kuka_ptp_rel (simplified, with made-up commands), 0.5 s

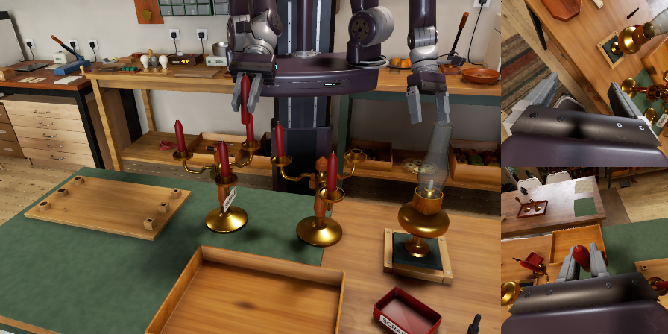R joints -15 -3 37 116 -131 32 -29, 508 -165 368, 80 -21 -56, -23 -97 3, 23. L joints 44 -19 61 128 -51 -27 -141, 301 313 236, 55 5 -83, 43 -87 23, 94. Torso joints 871. Base. Camera 1247 -93 633, -87 -8 -49, -6 100 -5

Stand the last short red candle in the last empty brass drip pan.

R: PTP_REL {A1 -15.67, A2 4.77, A3 8.92, A4 -3.61, A5 -4.97, A6 8.36, A7 9.63}
R: GRIP(0.0)
